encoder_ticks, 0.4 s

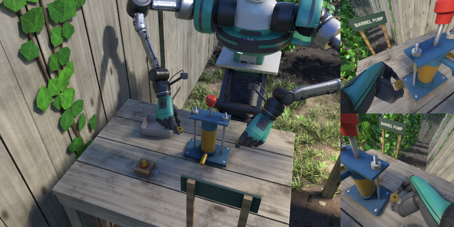R joints -57 123 33 111 68 -12 68, 502 -177 100, -7 41 -91, 99 15 -1, 13, tips 15 27 124, 15 65 125, 6 45 63, -10 43 56, -22 42 51. L joints 68 52 -81 112 -130 45 -111, 497 59 101, -8 -42 -90, -99 14 2, 14, tips 15 -27 124, 16 -66 125, 6 -45 62, -10 -42 56, -22 -42 51. Torso joints 265. Base. Camera 1278 115 833, -72 -30 -62, -36 93 -3
1402,3453,2428,3307,2820,1907,2827,13,15,27,124,15,65,125,6,45,63,-10,43,56,-22,42,51,2827,2644,1126,3322,564,2561,789,14,15,-27,124,16,-66,125,6,-45,62,-10,-42,56,-22,-42,51,265,0,0,2048

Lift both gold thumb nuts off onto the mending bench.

1290,3492,2446,3249,2471,1947,3155,0,16,36,122,16,57,123,6,45,63,-10,43,56,-21,41,51,2780,2620,1091,3265,494,2495,810,0,16,-35,122,17,-59,123,6,-45,62,-11,-43,56,-22,-42,51,267,0,0,2048
